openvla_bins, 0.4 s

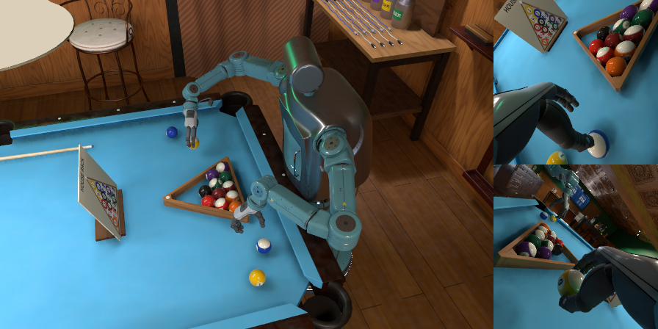R -234 -99 1851, -2 91 42, -3 42 -91, 51, tips 15 14 124, 21 80 125, 4 80 125. L 17 220 1514, 30 71 64, 95 -18 -25, 63, tips 15 -8 125, 22 -86 125, 4 -85 126. Base. Camera 2063, 1 -73 -68

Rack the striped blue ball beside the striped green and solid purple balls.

136 178 72 112 125 127 96 128 128 128 128 128 128 128 128 128 145 146 125 128 129 130 169 128 128 128 128 128 128 128 128 128 128 128 128
